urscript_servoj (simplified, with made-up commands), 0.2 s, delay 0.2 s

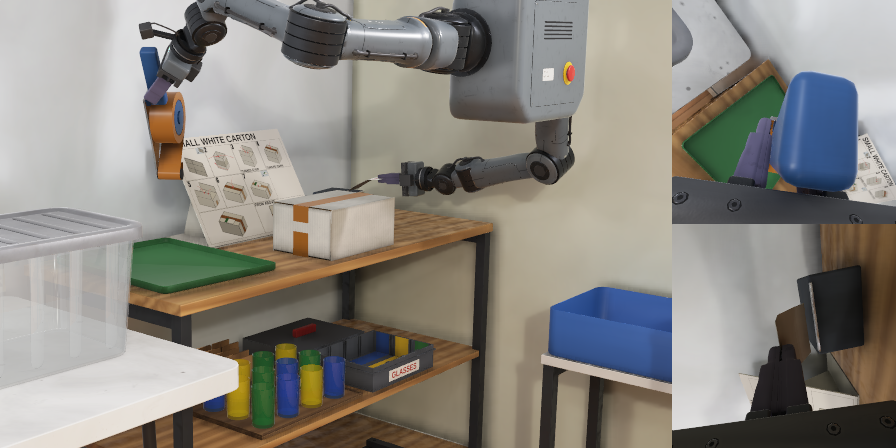R joints 5 28 7 71 -14 11 -66, 645 -487 127, 100 4 -8, -8 0 -100, 0. L joints 99 88 -84 108 -57 -7 -30, 563 487 420, 75 -7 -66, 42 -73 55, 26. Torso joints 563. Base. Camera -984 1982 551, 58 -79 -19, -81 -59 1
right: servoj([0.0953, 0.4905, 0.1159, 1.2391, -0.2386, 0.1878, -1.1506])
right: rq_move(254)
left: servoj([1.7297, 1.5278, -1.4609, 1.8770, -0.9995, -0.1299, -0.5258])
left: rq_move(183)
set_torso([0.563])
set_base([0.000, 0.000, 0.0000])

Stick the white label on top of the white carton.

right: servoj([-0.1339, 0.7034, 0.1663, 1.5928, -0.5562, 0.2564, -1.0354])
right: rq_move(255)
left: servoj([1.7300, 1.5304, -1.4597, 1.8765, -0.9942, -0.1256, -0.5244])
left: rq_move(254)
set_base([0.000, 0.000, -0.0003])
